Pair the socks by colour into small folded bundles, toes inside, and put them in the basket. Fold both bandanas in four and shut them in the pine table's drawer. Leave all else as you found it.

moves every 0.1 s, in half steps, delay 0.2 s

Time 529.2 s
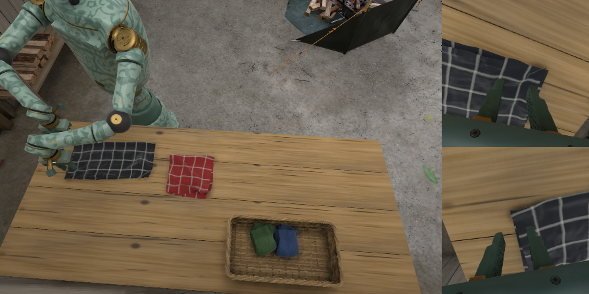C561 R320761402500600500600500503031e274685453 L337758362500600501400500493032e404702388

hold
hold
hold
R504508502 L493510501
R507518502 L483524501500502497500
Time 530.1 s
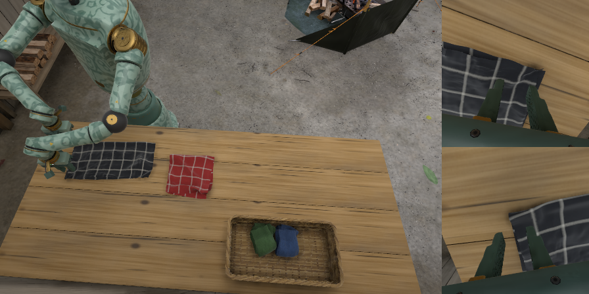C561 R322766403500600500600500503031e275688453 L332764362502600501400502494032e398704390

R507524502 L479528499497502497500
R508524501 L479530499497502497500
R508522501500502497500 L480528501499502498500
R508520504 L483526501500502497500
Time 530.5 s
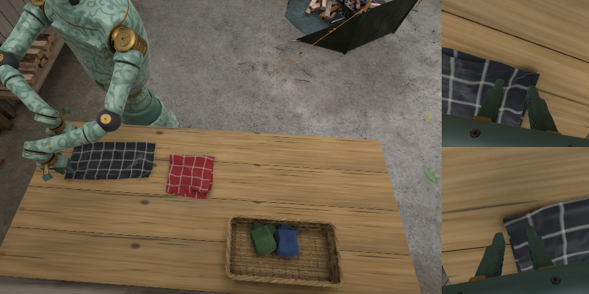C561 R323770403501600500600499503031e277691453 L329770362504600500400504496032e392706392

R505512503500500500500 L487516500
hold
hold
hold
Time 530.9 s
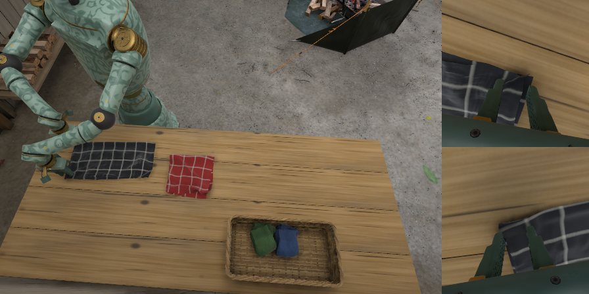C561 R324774403502600500600498503031e278694453 L325774362506600500400506497032e385707395

R500508500 L501510502
R500518500 L501520502
R501520502 L498522501
R500516500 L500518500
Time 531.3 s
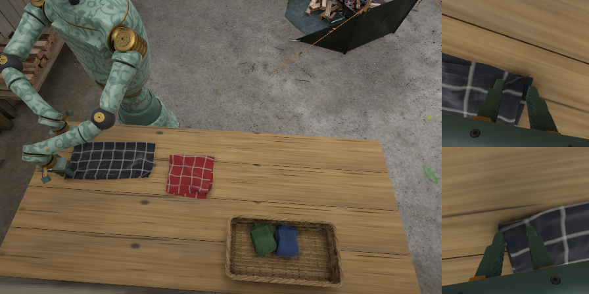C561 R324775403502600500600498503031e278694454 L325776362506600500400506497032e385707395

R500514500 L500514500
R501512502 L500510500
R501508502 L500508500
R500506500 L501506502
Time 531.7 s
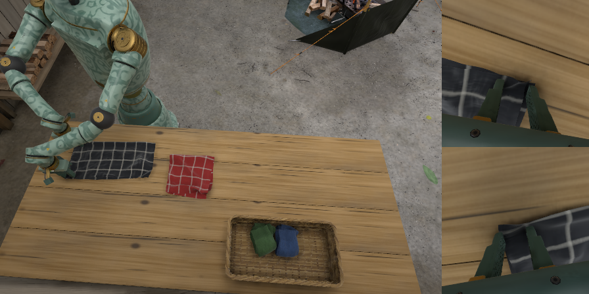C561 R324779403502600500600498503031e280697454 L325779362506600500400506497032e384708396

hold
L501504502500500500497
hold
R500504500500500500497 L501504502500500500497
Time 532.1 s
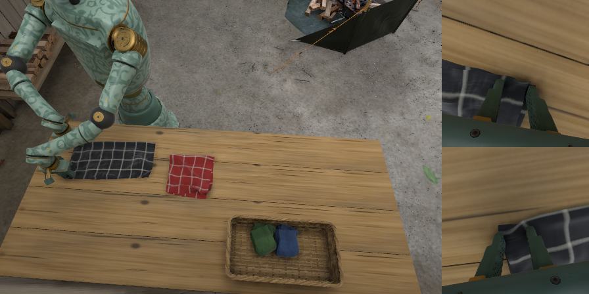C561 R325779403501600500600499503031e280697454 L325780362505600500400505497031e383709397

R501504502
L503504500
hold
R503504500500500497496 L504504502500500497497
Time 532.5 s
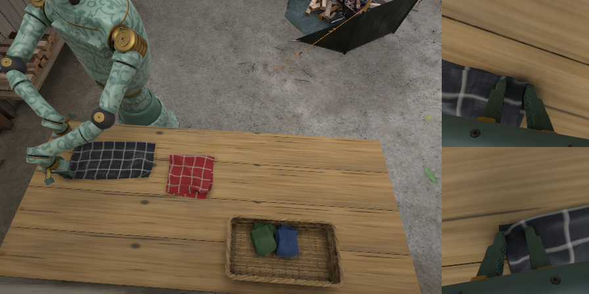C561 R325779403501600500600499503028e280697454 L325780362504600500400504497026e384709397

L506504501
R506504501500500500496 L506504501502500499496
R507506502 L508504501
R508506501500500500495 L511504501500500500496
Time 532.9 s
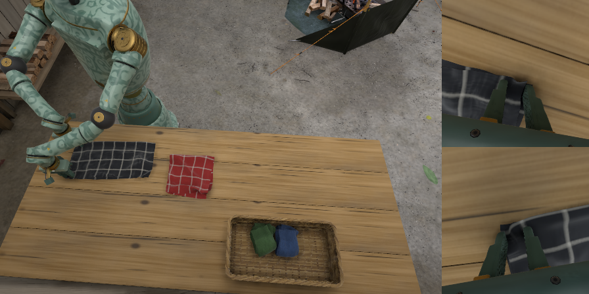C561 R325779403502600500600498503021e280697454 L325780362505600500400505497020e384709397

R508504501 L511504501
R510504502500500497496 L510504500500500497496
R510506502 L510504500
R508506501500500500497 L510504500500500497497
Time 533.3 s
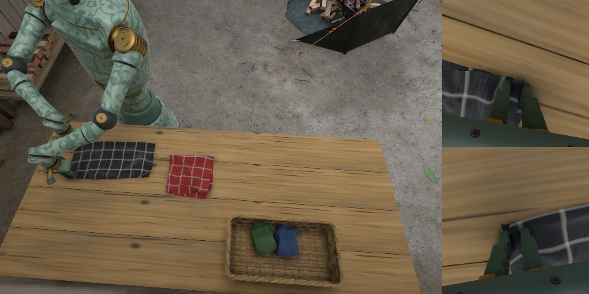C561 R326779403501600500600499503013e281697454 L327780362505600500400505497012e386709396

R510506502 L511504501500500500500
R508506501502500499497 L510504500500500500497
R507506502 L510504500
R504506502
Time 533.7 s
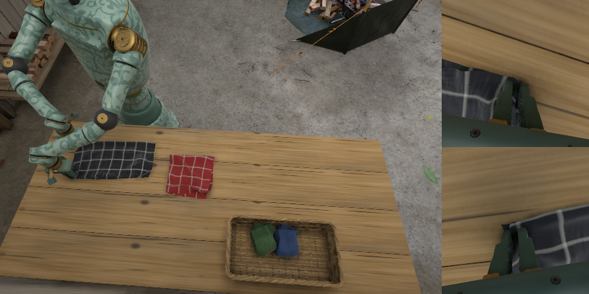C561 R328779403501600500600499503007e282697453 L328780362505600500400505497004e387710396

R504506502500500500500
hold
L503504500500500500495
R501506502
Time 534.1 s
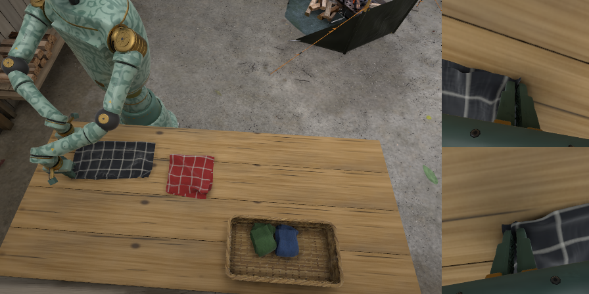C561 R328779403502600500600498503006e282697453 L329780362505600500400505498004e388710395

L503504500
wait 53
R501502502 L504500499
R504496502 L506494501501500502500
R504484502500500500495 L506482501500500503500
R507468502500500503500 L506468501499500506500
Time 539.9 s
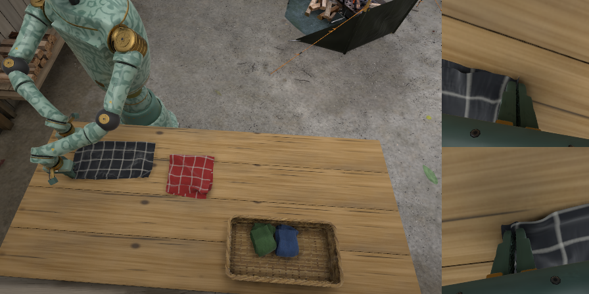C561 R328779403501600500600499503005e283697453 L329780362505600500400505498002e389710395

R507456502 L508456501499500506500
R510452502 L510448500501500504500
R508462501 L508458501500500503500
R503480500 L504478502
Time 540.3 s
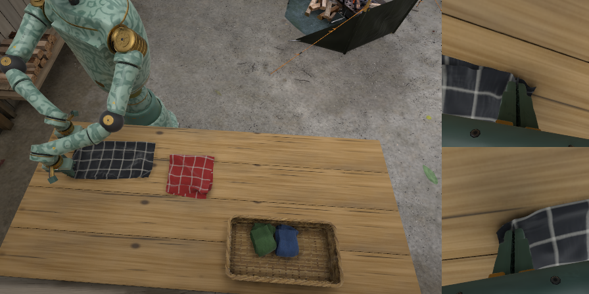C561 R330773403500600500600500503002e282694452 L330774362501600500400501497002e394709393

R501494502
hold
hold
R497516500 L497516500
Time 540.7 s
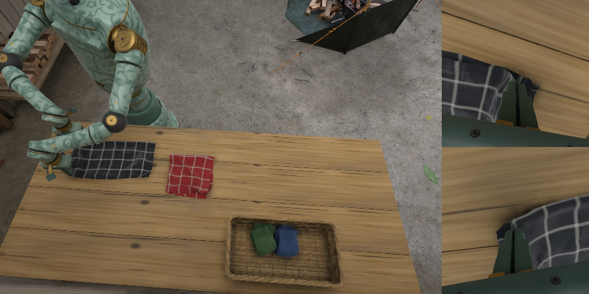C561 R330768403500600500600500503002e281691451 L331769362500600500400500497002e397707391

R496532501 L494530499
R494536502 L493534501500500497500
R493530501 L493528501
R493522501 L491520502
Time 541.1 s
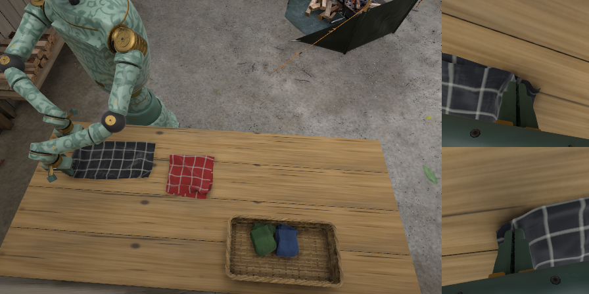C561 R330773403500600500600500503002e282694452 L331774362501600500400501497002e395709393

R493514501498500501510 L493514501499500498510
R493506501500500500507 L493508501499500498507
R493502501500500500504 L493502501
R490498500 L493500501502500499506
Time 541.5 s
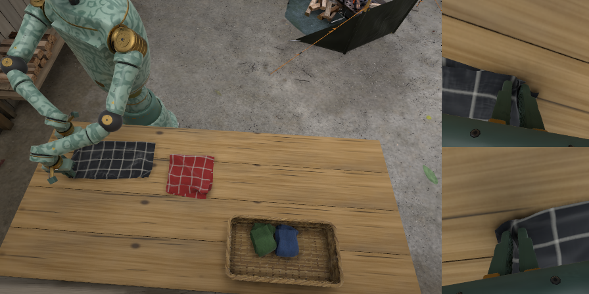C561 R328777403500600500600500503012e282696453 L329777362502600500400502497012e392710394

R491498502500500500509 L492500499500500497514
R490498500 L490498500
R490500500500500500510 L491498502499500498507
R490500500 L491500502
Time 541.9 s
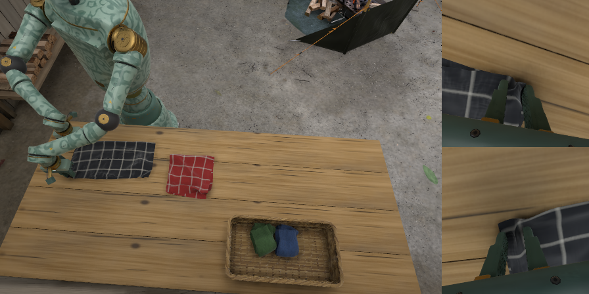C561 R326777403500600500600500503023e281696453 L327777362504600500400504497021e388709395

R490498500500500497509 L493500501500500497507
R490498500 L493498501
R490498500 L491498502
R493498501
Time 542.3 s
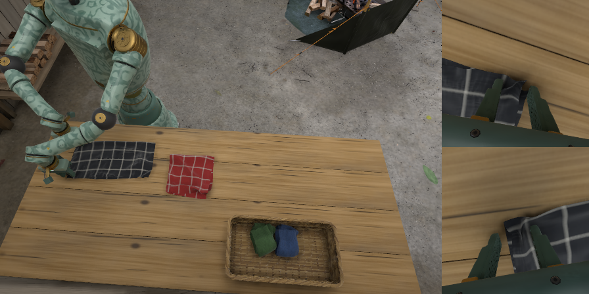C561 R324777403501600500600499503042e279696454 L326777362505600500400505497035e386709396

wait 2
R501500502
L500500500
hold
R506498501499500498496 L504496505
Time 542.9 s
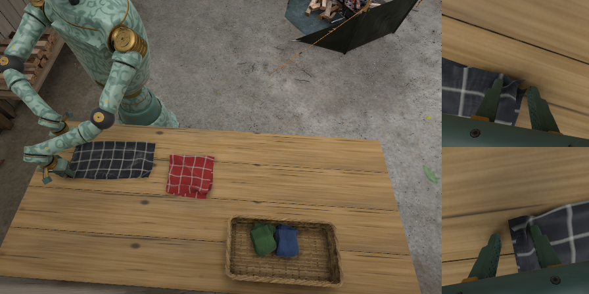C561 R323777403501600500600499503042e278696454 L325777362505600500400505497035e384708396

R514496501500500497500 L509492511500500497500
R518494503501500494496 L514494514
R517496502 L510496512
R508502501500500497500 L506504508
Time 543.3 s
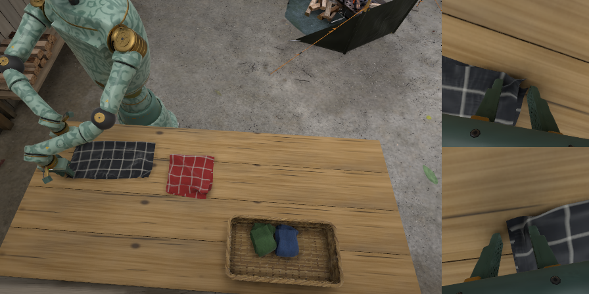C561 R325776403503600500600497503034e278696454 L326777363506600500400506497035e386709396

R504512502 L504514505
R501518502 L503518503
R500516500 L500516503
R500512500 L500512500499500498500
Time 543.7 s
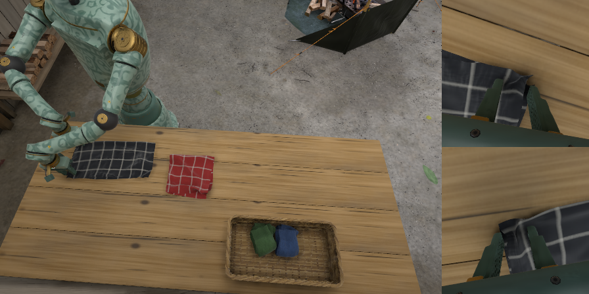C561 R326778403505600500600495503034e280698454 L327778364506600500400506497035e387710396

R500508500 L500508500
L500508500500500500497
hold
L500508500502500499500
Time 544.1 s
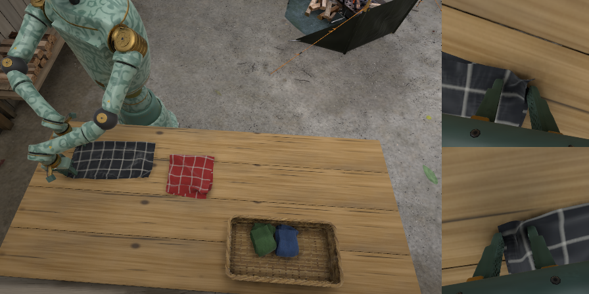C561 R326779403505600500600495503034e280698454 L327780364507600500400507497035e386710397

hold
hold
hold
hold
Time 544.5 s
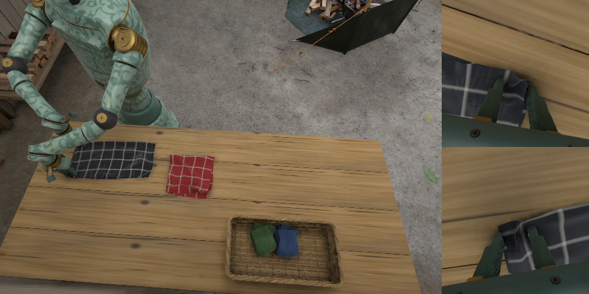C561 R326779403504600500600496503034e280698454 L327780364506600500400506497032e386710397

R500508500500500500500 L503508500500500500503
R500508500498500501500 L503506500500500503500
R500508500500500503500 L500506500499500506497
R500508500500500503500 L500506500501500504500
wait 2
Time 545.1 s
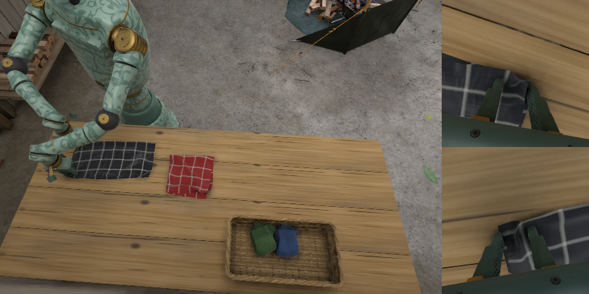C561 R326779403503600500600497503034e281698454 L327780364504600500400504498033e388711396

R500506500500500500500
R500506500500500500497 L503504500500500500497
R501506502 L503504500500500500496
R501506502500500500497
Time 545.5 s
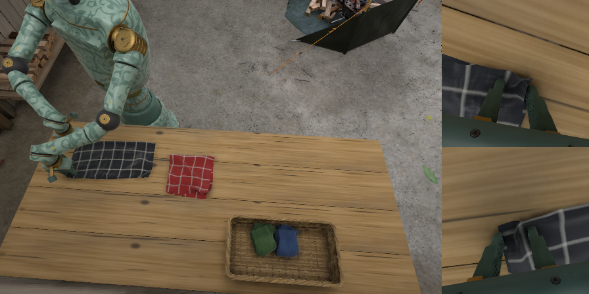C561 R326779403501600500600499503034e281698454 L327780364503600500400503498029e389711396

hold
R503506500499500498497 L503504500500500500497
hold
R504506502502500499497 L506504501500500500497
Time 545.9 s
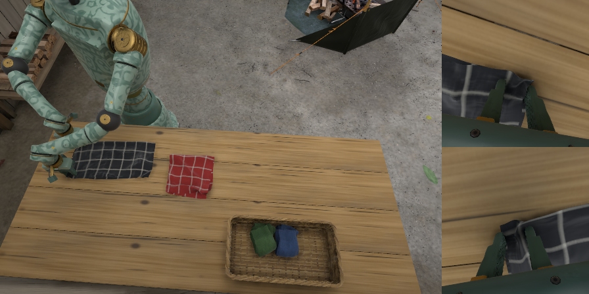C561 R327779403501600500600499503026e281698454 L327780364502600500400502498025e389711396

R504506502502500499500
R506506501500500500497 L506504501502498499497
R507506502 L507504499
R507506502499500498497 L506504501500500500497
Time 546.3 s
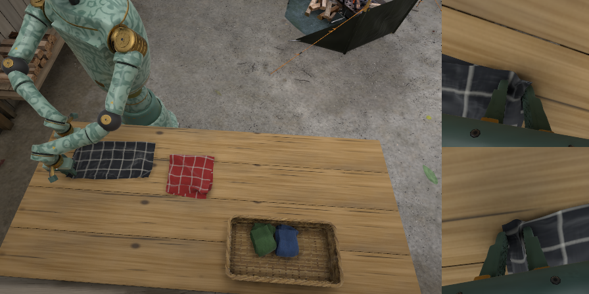C561 R327779403501600500600499503021e282698454 L327780364502600500400502497019e390711396

L508504501
R506506501502500499496 L508504501500500500497
R507506502
R507506502 L506504501
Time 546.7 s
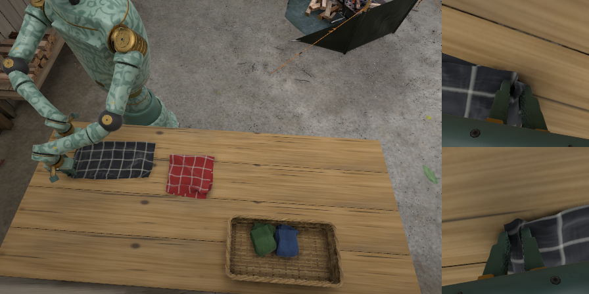C561 R328779403501600499600499503015e282698453 L329780364502600500400502497013e391712396

hold
hold
hold
R504506502500500500495 L504504499500500500497
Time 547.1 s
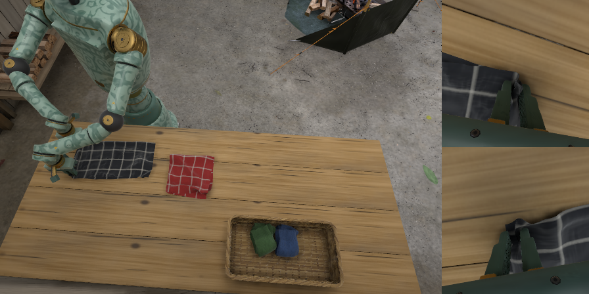C561 R329779403501600500600499503015e283698453 L329780365502600500400502497013e392712395

R507506502500500500493 L507504499500500500495
R508506501 L508504501
R507506502500500500494 L508506501501500502495
R505506503500500503494 L506506501501500502495
R504506502500500503495
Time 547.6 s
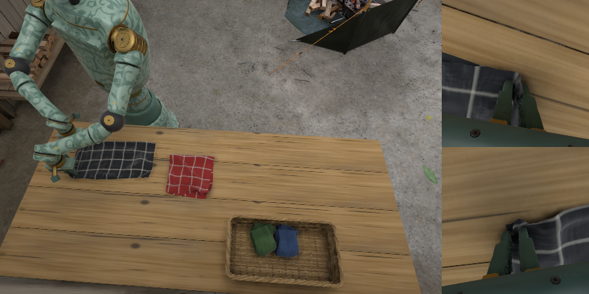C561 R329779403501600500600499503011e284698453 L330780364502600500400502498010e393712395

R504506502500500500495
R501506502500500500495e502498499
Re502498499
hold
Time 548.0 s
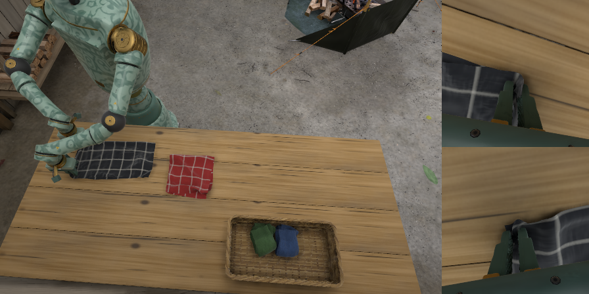C561 R330779403500600500600500503010e284698453 L330780364501600500400501498008e394712395

L503504500
hold
R503500500 L506498501
R503492500 L506490501
R504480502 L503478500500500503500
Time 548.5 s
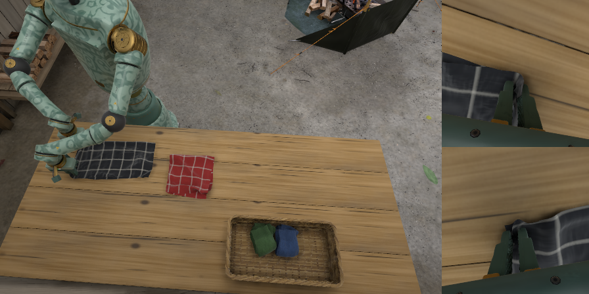C561 R330779403499600500600501503010e284697452 L330780365501600500400501498008e394712395

R504466502 L503464500
R504458502 L506456501
R504458502 L507456502
R503472500 L504472502
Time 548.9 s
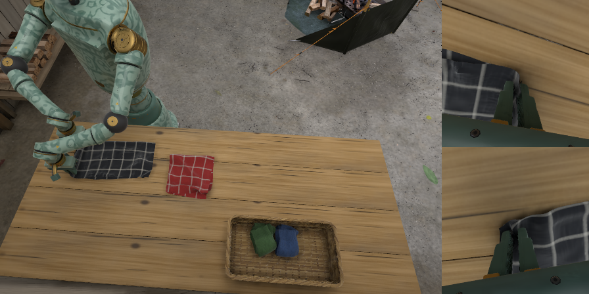C561 R331774403500600500600500503010e284695452 L331775365500600500400500498008e397711394

R503488500 L501490502
R501498502
hold
hold
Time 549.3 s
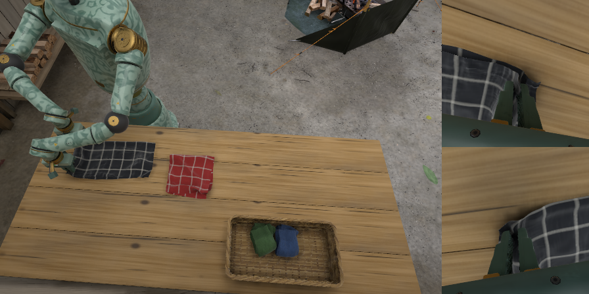C561 R331770403499600500600501503010e283691451 L332770365500600500400500498008e399709392

hold
R496512501 L496512501
R493524501 L490524500
R490528500 L488528502
R490524500 L490524500
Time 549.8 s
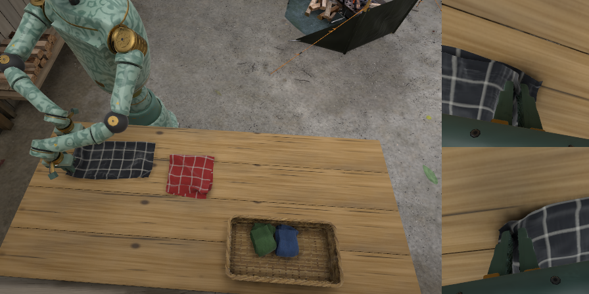C561 R331771403500600500600500503010e282692451 L331772364500600500400500498008e398709392

R491520502 L490518500
R492514499500500500510 L488512502500500500510
R489506499 L488508502500500500504
R490504500500500500506 L487504500500500500512
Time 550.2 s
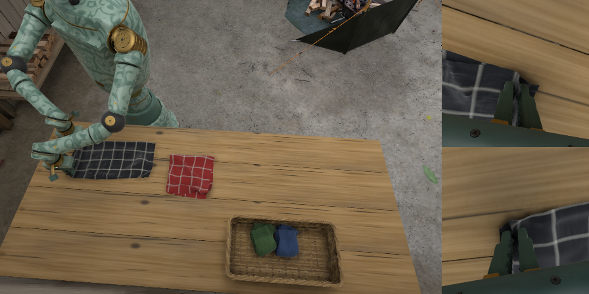C561 R329776403500600500600500503018e282696452 L329777364500600500400500498012e393711394

R491502502 L487500500
R493502501500500500513 L490500500498500501514
R494500499 L493500501
R496498501500500500513 L496500501500500500513
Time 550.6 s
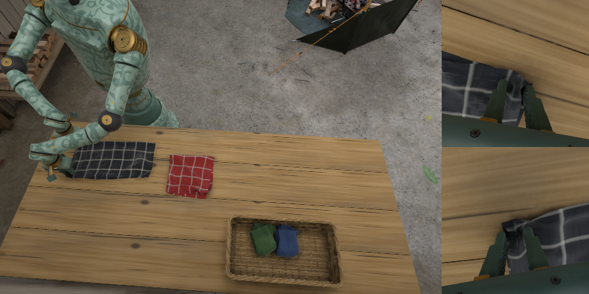C561 R327777403500600500600500503037e282696453 L326777364500600500400500498036e391711395

hold
hold
R503496500 L503496500
R506492501 L506492501
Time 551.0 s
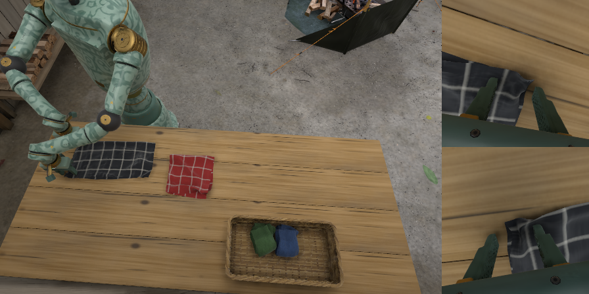C561 R326777403500600500600500503050e281696453 L325778364500600500400500498050e390711395

R508486501 L511486501
R511484501 L514482501
R508488501 L511486501
hold
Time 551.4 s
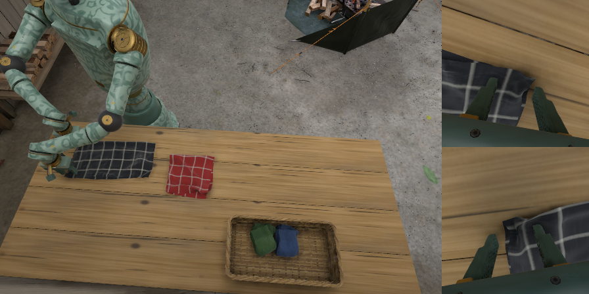C561 R327775403500600500600500503050e281695453 L327776364500600500400500498050e391710395

hold
hold
hold
R507500502 L503502503
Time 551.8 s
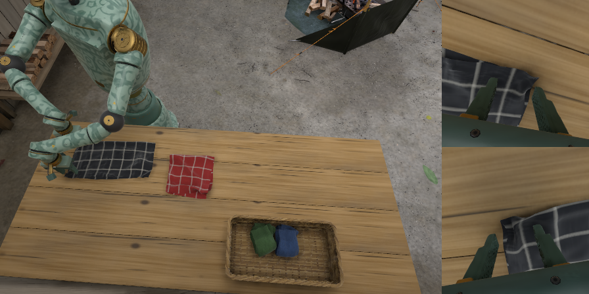C561 R328774403500600500600500503050e281694452 L328775364500600500400500498050e393710394

R514504501499500498497 L504504505500500500497
R514508501 L505508506
R510512502500500500500 L504512505
R504516502 L503518503
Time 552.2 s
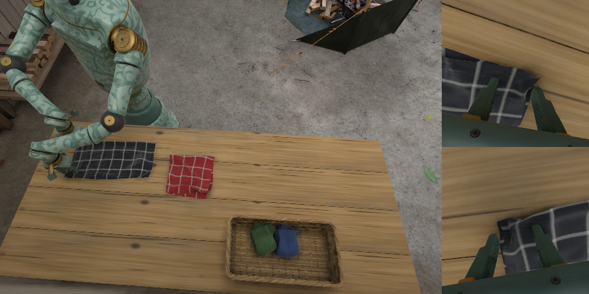C561 R330775403500600500600500503047e282695452 L328775365500600500400500498047e394711394

R503520500 L500520500
R501518502 L500518500
R501512502 L500512500
R500508500 L501508502
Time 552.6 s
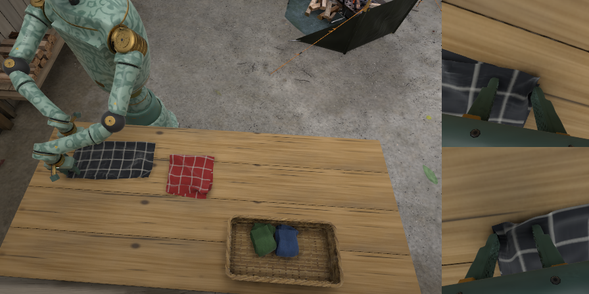C561 R331779403500600500600500503047e284697452 L329779365500600500400500498047e394712395

L501506502
hold
L500506500
R500508500500500500497 L500506500500500500497
hold
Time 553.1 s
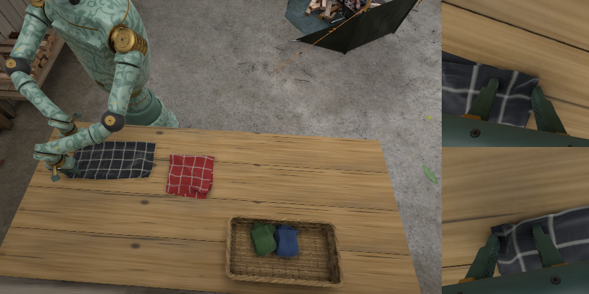C561 R331779403500600500600500503047e285698453 L329780365500600500400500498047e393712395

R500508500500500500497
hold
R501508502500502500497 L503506500500500500496
hold
